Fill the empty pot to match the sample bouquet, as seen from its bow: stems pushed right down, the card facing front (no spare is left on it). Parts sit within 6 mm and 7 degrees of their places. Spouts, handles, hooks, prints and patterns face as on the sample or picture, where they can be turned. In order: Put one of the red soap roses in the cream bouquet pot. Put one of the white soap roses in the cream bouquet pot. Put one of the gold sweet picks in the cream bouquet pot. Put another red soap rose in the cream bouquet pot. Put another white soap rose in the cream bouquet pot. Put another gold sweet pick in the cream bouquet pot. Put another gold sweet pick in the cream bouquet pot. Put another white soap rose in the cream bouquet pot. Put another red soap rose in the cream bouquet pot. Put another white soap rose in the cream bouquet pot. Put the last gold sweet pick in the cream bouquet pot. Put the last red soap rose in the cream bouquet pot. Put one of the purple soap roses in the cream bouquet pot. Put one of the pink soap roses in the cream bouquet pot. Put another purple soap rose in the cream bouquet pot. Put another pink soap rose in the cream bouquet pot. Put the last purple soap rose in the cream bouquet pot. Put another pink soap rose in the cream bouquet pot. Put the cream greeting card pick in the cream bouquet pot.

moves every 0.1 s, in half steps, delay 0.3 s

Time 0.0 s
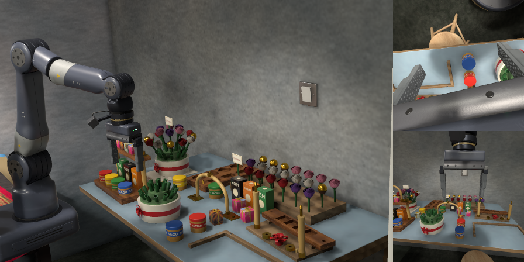C514 R443611600499600500431499572110e373530641

hold
E510504
E536513
E569524
E595534
E603537
E590532
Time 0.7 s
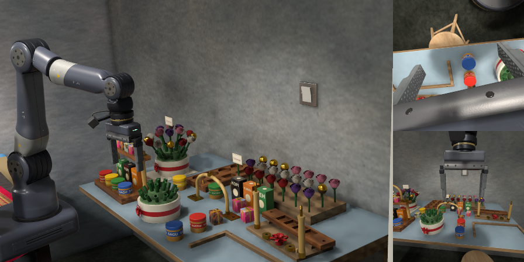C514 R443611600499600500431499572110e373530641

E559521
hold
hold
hold
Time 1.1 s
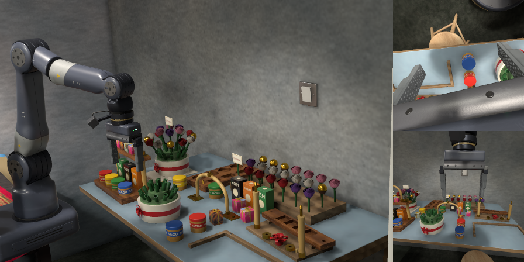C514 R443611600499600500431499572110e373530641

hold
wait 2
R500498500
R500490500e500492500
R499476502e500476500
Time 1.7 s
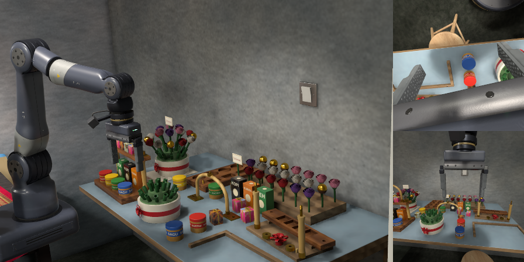C514 R443611600499600500431499572110e373530641

R499460502e499462502
R500452500e499458502
R500452500e500460500
R500456500e500460500
